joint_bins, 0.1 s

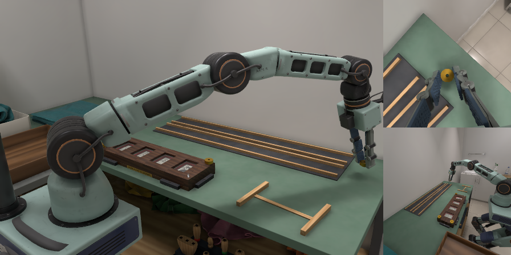R joints 31 65 -8 34 9 62 -4, 685 -425 63, 27 -16 -95, -53 -85 -1, 26. Torso joints 258. Base. Camera -336 -601 512, 73 58 -35, 61 -79 -3

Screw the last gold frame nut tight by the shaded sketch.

128 111 132 156 128 118 115 32 128 128 128 128
